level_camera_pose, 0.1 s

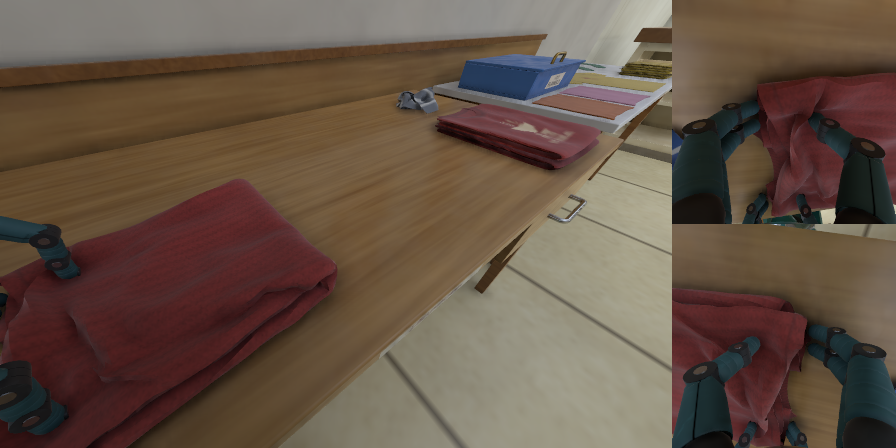R -248 229 2, 11 99 9, -67 14 -72, 54, tips 0 -36 146, 12 35 147, -12 35 146. L -356 226 145, 11 99 7, 81 -14 58, 54, tips 0 36 145, 12 -35 147, -12 -35 146. Base. Head 0 42. Camera 1051, 0 67 74, 100 0 0
R438557251511599509433514428054t500500500i500500500m500500500 L411557286511599507581486558054t500500500i500500500m500500500 B500500500 E500500

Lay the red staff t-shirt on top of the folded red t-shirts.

R438558251511599509433514428054
